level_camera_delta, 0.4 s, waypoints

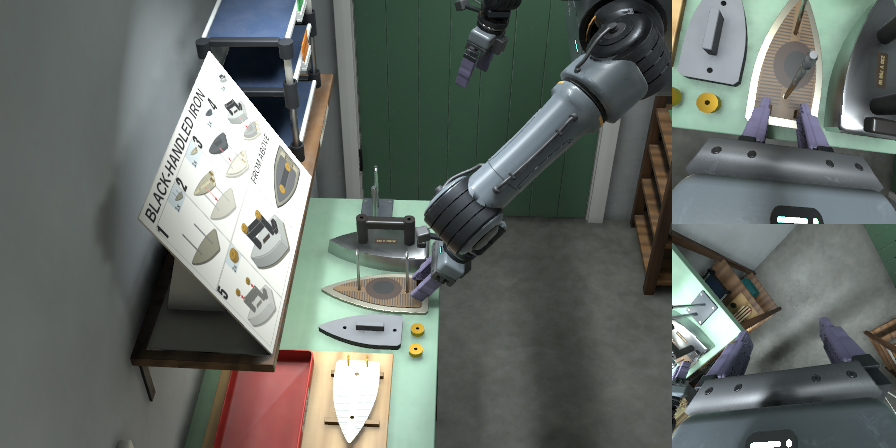R 247 1157 1823, -27 96 3, 55 13 83, 94. L 91 1346 1330, -57 82 7, 12 0 99, 39. Base. Camera 2178, -4 66 75, 100 6 0

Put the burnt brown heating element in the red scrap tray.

R500500500 L500484500500500500496
